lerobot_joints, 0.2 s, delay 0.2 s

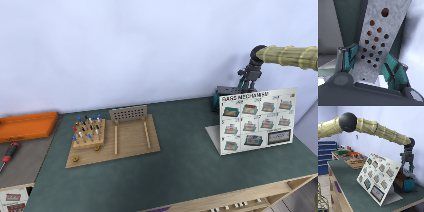R joints 115 48 39 61 -59 -72 -76, 874 -617 145, -1 0 -100, 97 -23 -1, 75. Torso joints 686. Base. Head -5 41. Camera 135 -9 693, 75 -7 -65, -9 -100 0
{"j1.pos": 114.5, "j2.pos": 48.0, "j3.pos": 39.3, "j4.pos": 61.4, "j5.pos": -59.0, "j6.pos": -72.3, "j7.pos": -75.5, "grip.pos": 67, "t1.pos": 686.2, "forward.pos": 0.0, "left.pos": 0.0, "turn_left.pos": 0.0, "pan.pos": -5.2, "tilt.pos": 40.8}

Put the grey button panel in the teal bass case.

{"j1.pos": 114.1, "j2.pos": 47.9, "j3.pos": 39.1, "j4.pos": 61.3, "j5.pos": -58.9, "j6.pos": -71.6, "j7.pos": -75.8, "grip.pos": 53, "t1.pos": 686.3, "forward.pos": 0.0, "left.pos": 0.0, "turn_left.pos": 0.0, "pan.pos": -5.2, "tilt.pos": 40.8}
